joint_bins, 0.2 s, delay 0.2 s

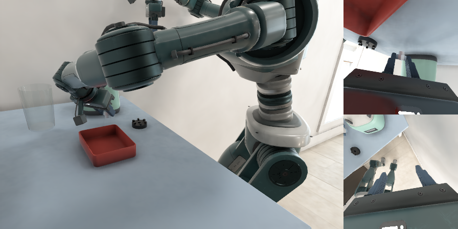R joints 105 47 -83 108 -75 104 -141, 416 -195 266, 0 0 -100, 40 -92 0, 77. L joints 75 45 -94 86 -53 54 -77, 482 108 46, -9 -72 -69, 99 -13 1, 27. Torso joints 421. Base. Camera 142 780 330, 17 -91 -37, -98 -20 4

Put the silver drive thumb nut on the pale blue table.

128 128 128 128 128 128 128 179 128 128 128 128 128 128 128 0 128 128 128 128
